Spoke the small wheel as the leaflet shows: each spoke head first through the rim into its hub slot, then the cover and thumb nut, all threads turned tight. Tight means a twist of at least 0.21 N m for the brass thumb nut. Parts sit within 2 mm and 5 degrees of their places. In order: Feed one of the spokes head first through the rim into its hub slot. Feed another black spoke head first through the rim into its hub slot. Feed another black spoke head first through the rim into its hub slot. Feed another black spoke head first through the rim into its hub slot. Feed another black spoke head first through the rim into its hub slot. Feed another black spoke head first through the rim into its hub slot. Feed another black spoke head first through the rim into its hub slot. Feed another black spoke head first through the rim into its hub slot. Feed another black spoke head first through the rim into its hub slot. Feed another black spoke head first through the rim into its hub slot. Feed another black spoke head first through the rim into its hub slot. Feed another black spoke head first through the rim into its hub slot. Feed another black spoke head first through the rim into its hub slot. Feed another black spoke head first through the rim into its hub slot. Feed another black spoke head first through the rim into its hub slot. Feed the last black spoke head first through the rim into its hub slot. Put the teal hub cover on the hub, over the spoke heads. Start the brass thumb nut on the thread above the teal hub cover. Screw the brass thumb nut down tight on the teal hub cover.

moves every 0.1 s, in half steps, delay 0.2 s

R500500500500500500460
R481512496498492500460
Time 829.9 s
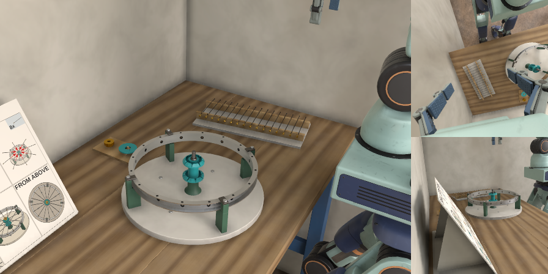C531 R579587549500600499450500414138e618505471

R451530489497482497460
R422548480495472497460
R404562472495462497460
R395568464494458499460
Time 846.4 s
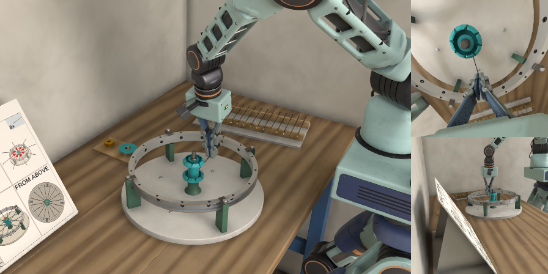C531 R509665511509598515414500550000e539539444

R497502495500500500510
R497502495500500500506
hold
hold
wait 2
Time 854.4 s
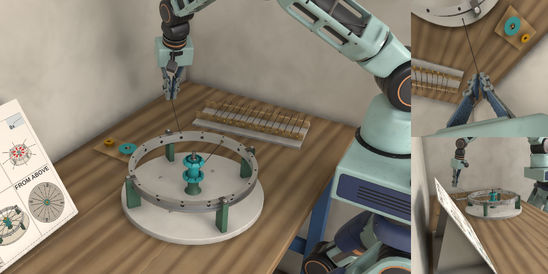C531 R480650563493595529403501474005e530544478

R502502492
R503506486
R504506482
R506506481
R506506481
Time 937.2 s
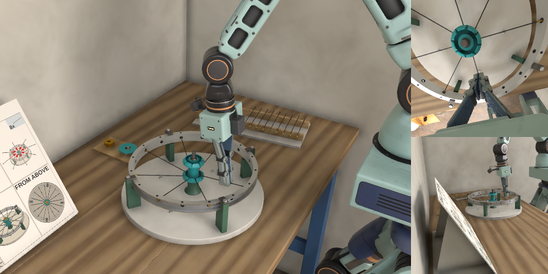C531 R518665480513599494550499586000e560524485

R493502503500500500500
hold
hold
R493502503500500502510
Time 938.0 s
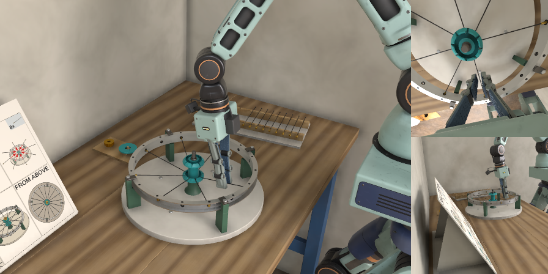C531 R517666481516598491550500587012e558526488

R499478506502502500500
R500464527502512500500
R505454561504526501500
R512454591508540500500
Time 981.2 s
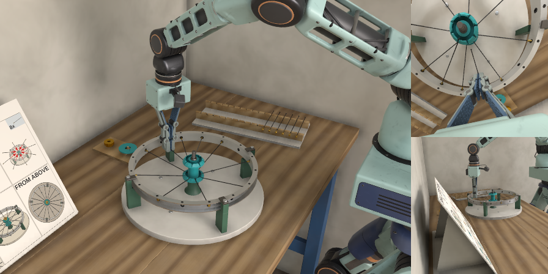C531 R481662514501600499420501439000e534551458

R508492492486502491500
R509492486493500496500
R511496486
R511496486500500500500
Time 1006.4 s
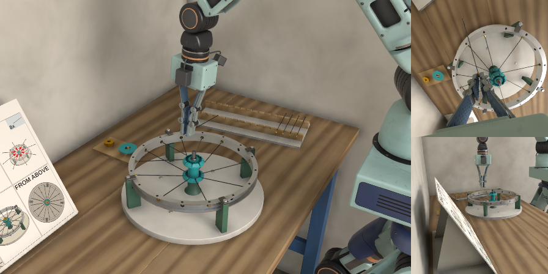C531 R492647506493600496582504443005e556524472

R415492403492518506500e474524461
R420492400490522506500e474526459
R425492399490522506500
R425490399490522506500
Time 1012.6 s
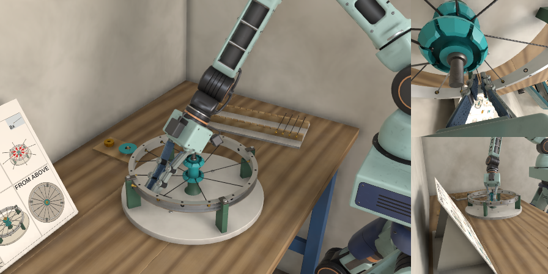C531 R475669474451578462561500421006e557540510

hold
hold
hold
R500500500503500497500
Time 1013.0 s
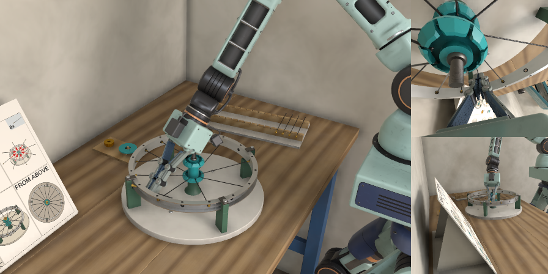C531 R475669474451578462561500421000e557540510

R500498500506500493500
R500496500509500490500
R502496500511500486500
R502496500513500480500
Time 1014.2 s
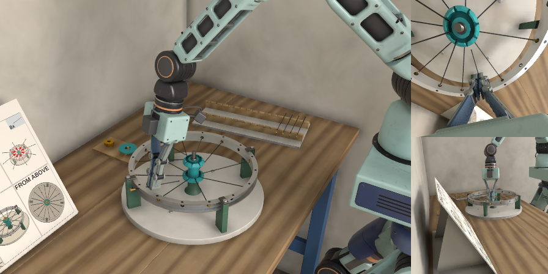C531 R476664475486598488561499421000e545534463

R497492497523500470500
R498492500520500474500
R500492500518500475500
R506492501512500482500
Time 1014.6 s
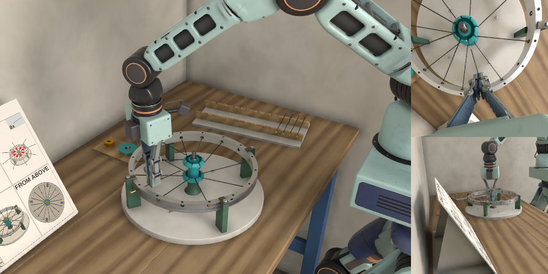C531 R475662475507600505561500420000e540543449

R509494506509500490500
R514496509
R514498511
R514496511
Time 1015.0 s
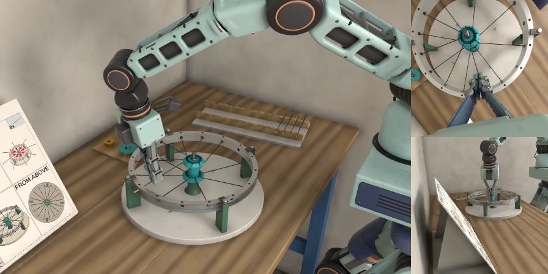C531 R477660476519597514560500420000e537549444

R514498511498500502500
R509502506495500505500
R505506503494500509500
R503504503497500505500
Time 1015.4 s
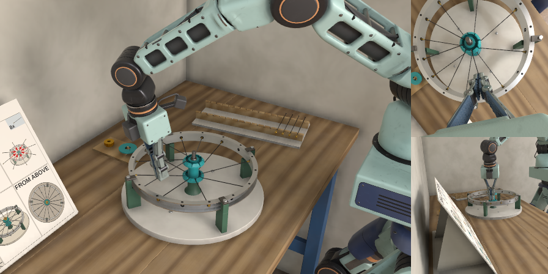C531 R480660478516598512560500420000e539545446

hold
hold
R502502500500500500510
R502500500500500500506
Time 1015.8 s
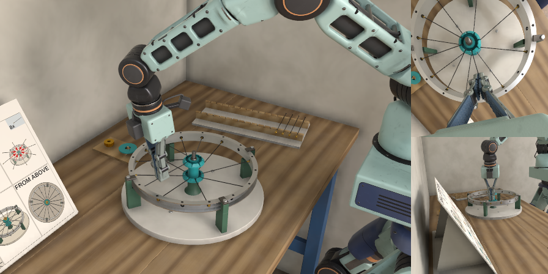C531 R480660478514599510560500420000e540544447

R500500500
hold
R500494502
R499480504
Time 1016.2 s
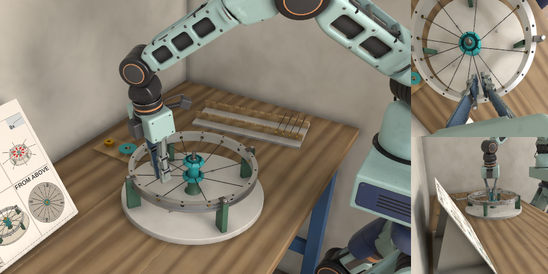C531 R480660478514599510560500420012e540544447

R501462521498498502500e510482509
R509448551496492501500
R524450581496488501500
R541466600496486501500
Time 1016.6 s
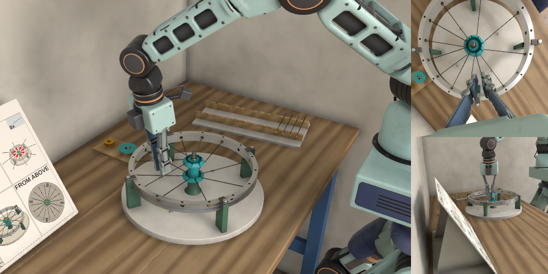C531 R481653484513599509563499422012e542539450

R558482606496486501500
R570498600496484501500e525468553
R581506596496484501500e528470549
R588510592495484503500e531470552
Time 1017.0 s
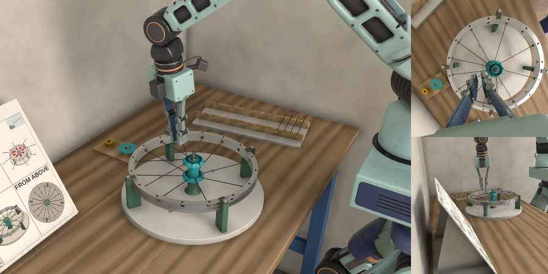C531 R490648503511599507570497428012e547533460

R593510587495484503500e533472553
R594510581497484503500
R596512581497484503500
R595512579498484502500
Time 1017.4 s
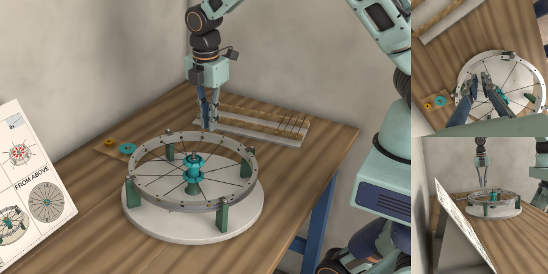C531 R513651525507600504579497439012e556525475

R599514578498484502500
R600518576497482503500e534494557
R600522576497482503500
R598526574497484503500
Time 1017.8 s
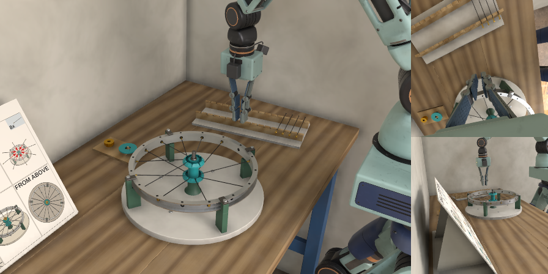C531 R532653540505600502586497448012e562522485

R593534568499484504500
R579542559499486504500
R556544542500490502500
R528538523
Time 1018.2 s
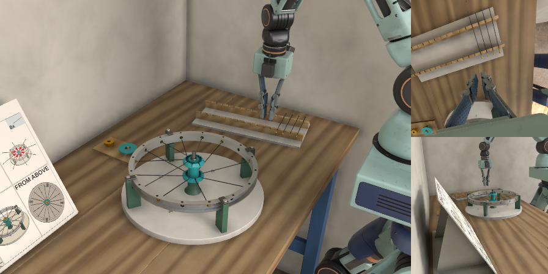C531 R554662557501600499592499461012e571524504

R509526506
hold
hold
hold
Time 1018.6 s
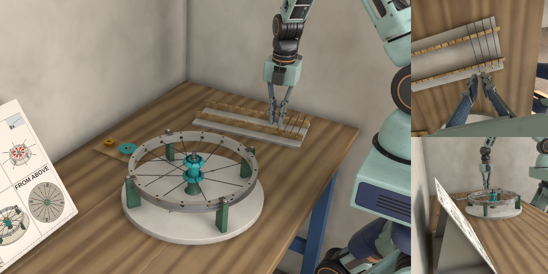C531 R558668560500600499593499463012e571528509

R500518502e488512508
R502534502
R500534500
R500526498
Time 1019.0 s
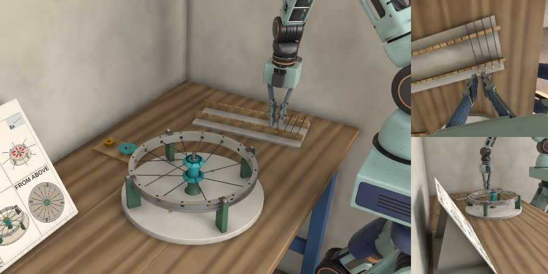C531 R558670560501600500593499463012e570528510

R502520500
R502516500
R500508498
hold
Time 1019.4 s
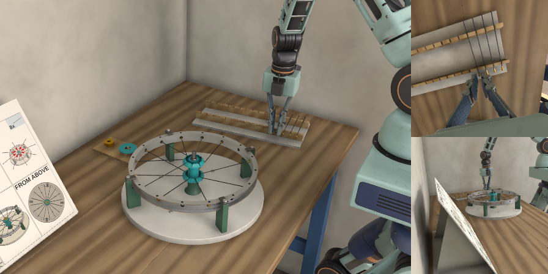C531 R559676560500600499593499463012e569533514

R500500500
hold
R502500500500500500488
hold
R500500500
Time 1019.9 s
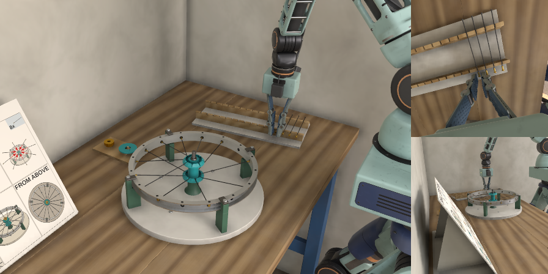C531 R559676560500600500593499463011e569533514

hold
hold
hold
hold
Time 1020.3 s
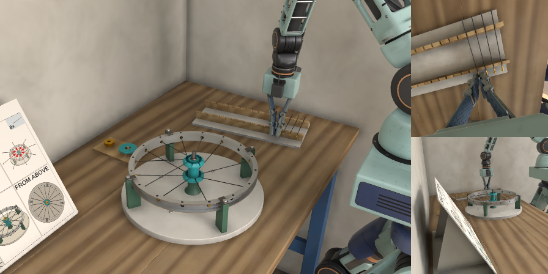C531 R559676560500600500593500463005e569533514

hold
R500492500
R500484498
R495466487498498500500
R487450468
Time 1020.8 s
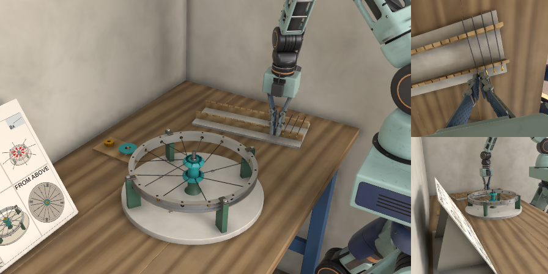C531 R559675560500600500593500463005e569531513

R475440439496498501500
R464438414494496501500e509452424
R458440398494496501500e511454416
R455448393494496501500
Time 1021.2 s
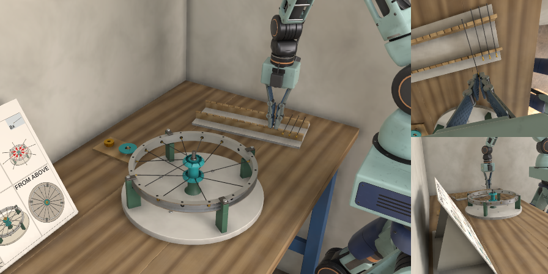C531 R555664550500600498593500464005e572525505

R453454393492496500500
R451460392490494500500
R451464392491494502500
R450468388491496502500
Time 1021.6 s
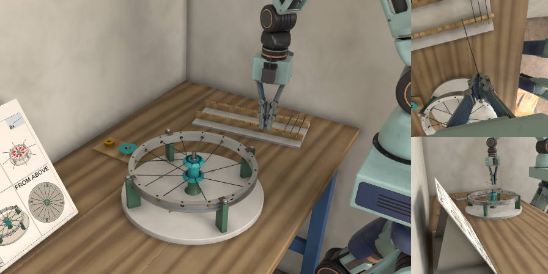C531 R545653527499600494595499467005e576515487

R447472390491496502500
R445478389492494500500
R444482387491494502500
R441486388491496502500e493498466
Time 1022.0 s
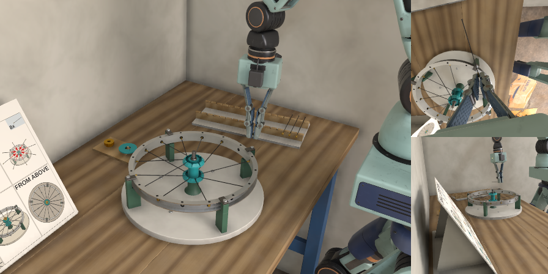C531 R534646502499599489596498471005e581511477

R442490386491496502500
R442492386493494503500
R441492390493494503500
R441492390491496502500
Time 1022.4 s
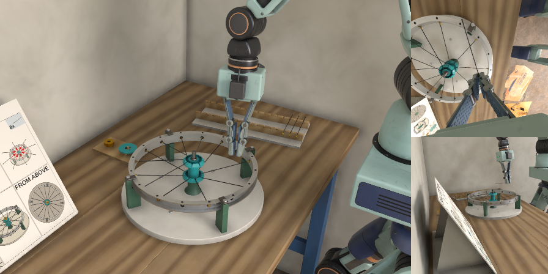C531 R520643474499599484597497476005e579511468

R441496388491496504500
R441496388493494505500
R439498388493494505500e462520467
R437502387491496504500e459524464
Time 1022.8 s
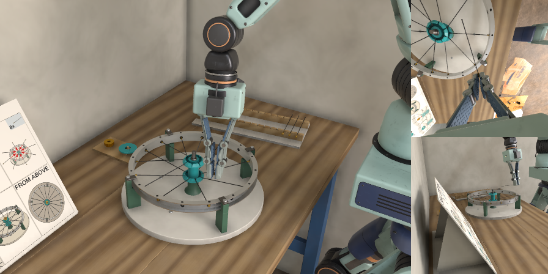C531 R507641450498598479598498480005e573514462

R441506392491496504500
R440512396491494504500
R448526421491494504500
R459536446491496504500
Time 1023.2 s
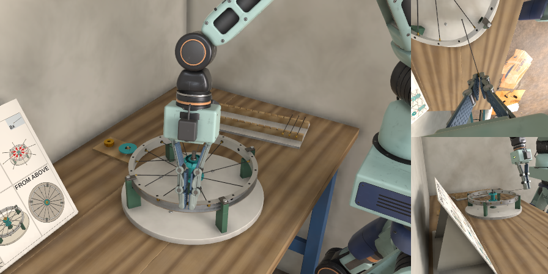C531 R494643426498596474599498484005e563520454

R478532479
R492526498
R499514506
hold
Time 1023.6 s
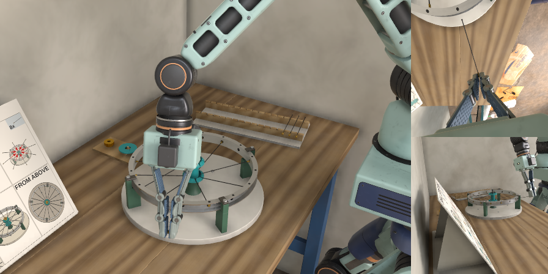C531 R488649418497595470599499486005e556525453

hold
R500500502
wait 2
R500502508
R501506515
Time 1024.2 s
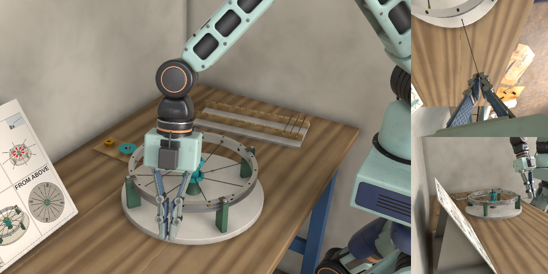C531 R488650419496595470599499486005e555526453

R502506519
R504506519
R502506517
R503506515
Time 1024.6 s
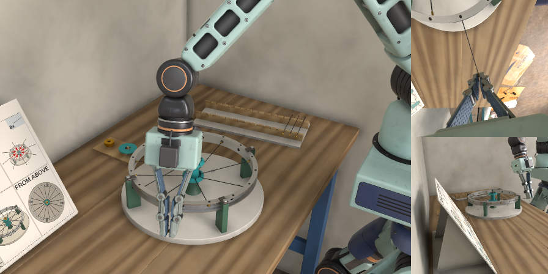C531 R488651423496595470599499486005e555526455

hold
hold
hold
hold
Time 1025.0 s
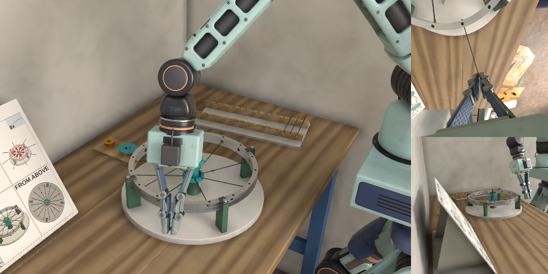C531 R489652424496595470599499486005e555526456

R503500523494500501500
R506500546485500503500e500496547
R510504566479500503500
R512510574475500502500
R511518576472500504500
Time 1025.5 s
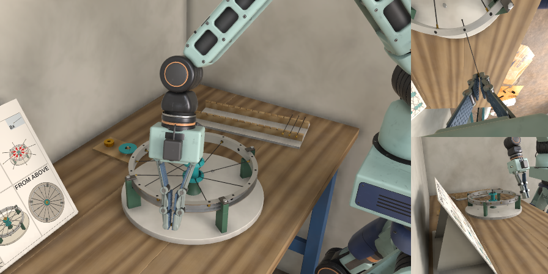C531 R489652429495594465599500486005e555525461

R510524574472500504500
R507522557479500503500
R505518540485500503500
R504512519
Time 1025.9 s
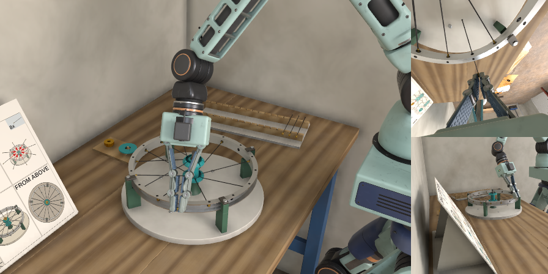C531 R492656445493585447599499486005e552529481

hold
hold
hold
R500500500498500500510
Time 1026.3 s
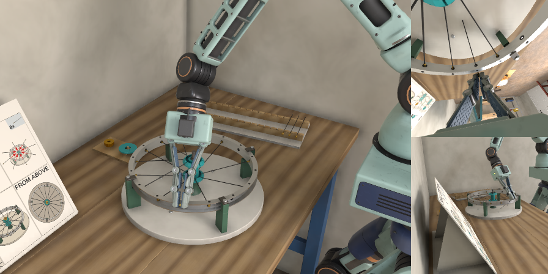C531 R493658451492581441599500486005e551532488

R500498500498500500507
hold
R500500500
R502498502
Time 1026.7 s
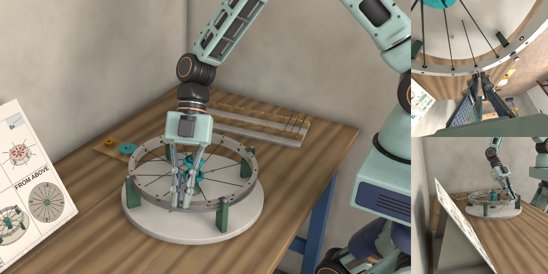C531 R493658451492580441599499486014e551532489

R504488519
R506480538
R507494551498498500500e505502515
R506518553e492518525
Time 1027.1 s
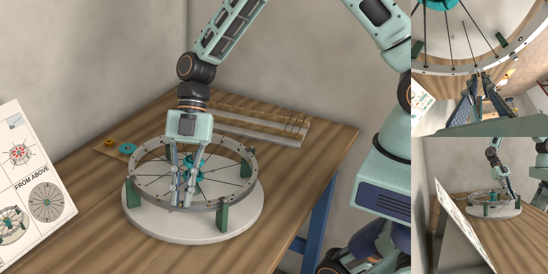C531 R493657452492580441599499486013e552532489

R506540546498500502500e484530533
R505548532496500501500
R502550511
R498544491
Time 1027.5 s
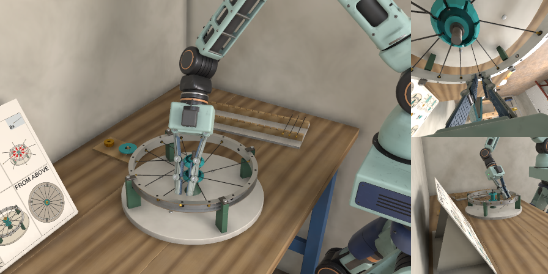C531 R494660463492579440599500487013e551535494

R499526487
hold
hold
hold
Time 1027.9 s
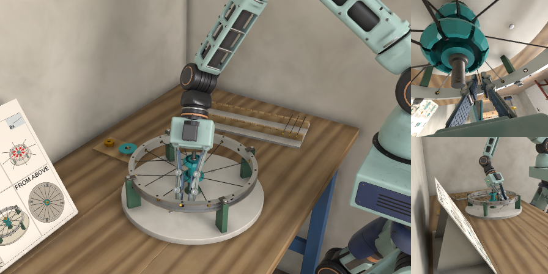C531 R494669463493578438599499487013e547541498

R500500500500500500487
hold
hold
hold
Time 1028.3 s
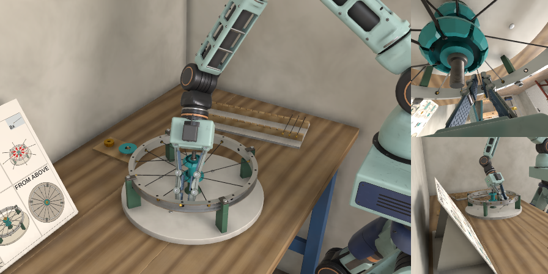C531 R494669463492579439599499487011e547541498

hold
hold
hold
hold
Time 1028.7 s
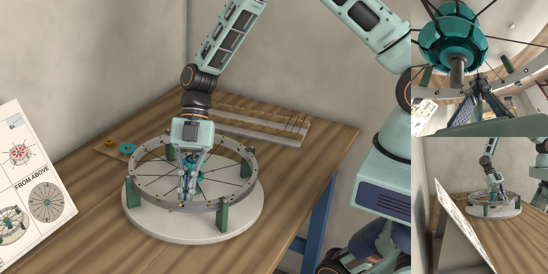C531 R494669463492579439599499487000e547541498

R500498500504500501500
R500496502510500500500
R502494502517500498500
R502494500522500495500
R500492502530500495500
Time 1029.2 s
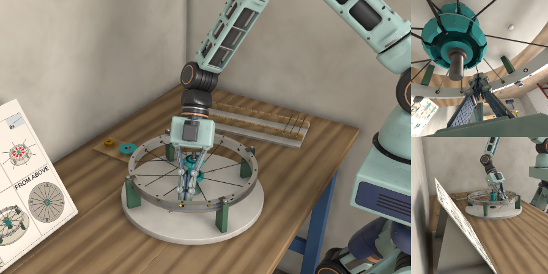C531 R494668464493583444599500487000e548538494

R500490502536500496500
R500488500536500494500
R500488500538500494500
R500490500538498494500
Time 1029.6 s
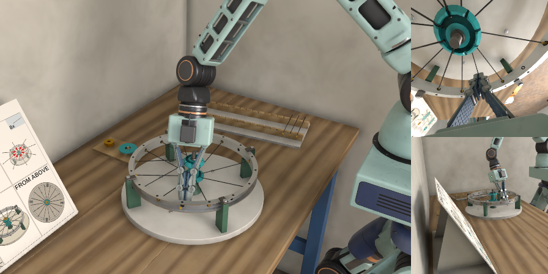C531 R494666464496594466599500486000e550531478

R500488498538500494500
R498488498538500494500
R500490498539500492500
R501490496539500492500
